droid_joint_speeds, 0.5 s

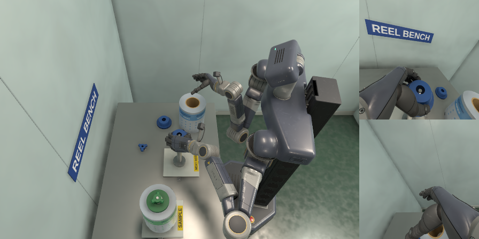R joints -67 38 22 134 -83 -100 79, 411 -167 373, 85 8 -51, 9 -100 0, 96, tips 15 -12 123, 21 106 124, 4 106 125, -13 107 122, -28 104 102. L joints 74 86 -94 133 45 -40 108, 432 99 282, 19 -74 -65, -97 -22 -2, 69, tips 15 -6 124, 21 -86 125, 4 -93 126, -13 -95 121, -27 -86 109. Torso joints 503. Base. Camera 288 774 1311, 12 -59 -79, -98 -21 0

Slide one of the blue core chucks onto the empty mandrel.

[0.00, 0.00, 0.00, 0.00, 0.00, 0.00, 0.00, 0.00, 0.000, 0.000, 0.000, 0.000, 0.000, 0.000, 0.000, 0.000, 0.000, 0.000, 0.000, 0.000, 0.000, 0.000, 0.000, 0.01, -0.07, -0.08, 0.00, -0.10, 0.01, 0.00, 0.44, 0.000, 0.000, 0.000, 0.000, 0.000, 0.000, 0.000, 0.000, 0.000, 0.000, 0.000, 0.000, 0.000, 0.000, 0.000, -0.001, 0.000, 0.000, 0.000]
